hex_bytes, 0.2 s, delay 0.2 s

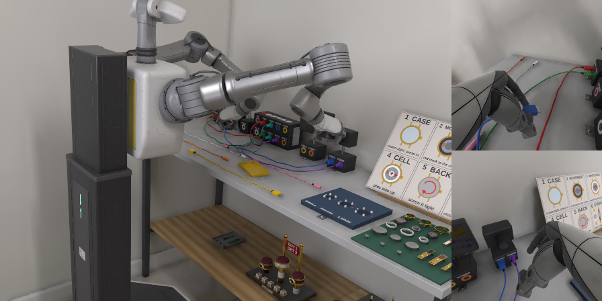R 400 509 1692, 6 81 58, 99 0 -10, 22, tips 15 24 122, 17 77 124, 7 47 80, -11 44 71. L 46 607 2100, 6 87 49, 99 0 -11, 6, tips 17 -35 122, 19 -65 124, 7 -48 68, -11 -46 60. Base. Camera 655, 2 32 95, 100 -6 0

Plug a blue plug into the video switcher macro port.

800800800800800800CA280080080080080080080080080080080080083E85B7257D784084BFFF8297017738438E6741800800800800800800800800800
